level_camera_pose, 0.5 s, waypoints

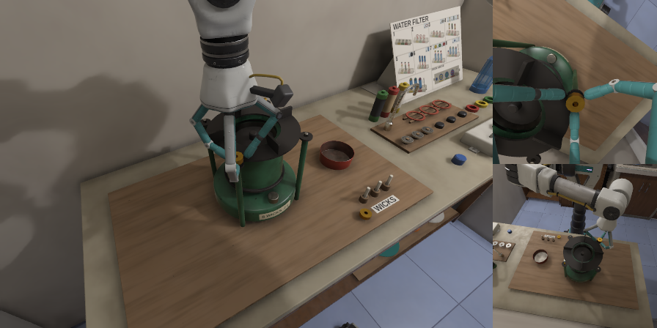R -32 320 322, 0 100 0, -87 0 -49, 32, tips 0 -23 167, 19 11 167, -20 11 167. Camera 1322, -3 69 72, 100 5 0
R492580331500600500413500451032t500500500i500500500m500500500

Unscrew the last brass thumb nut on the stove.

R492580331500600500420500440021t500505500i496498501m507496500
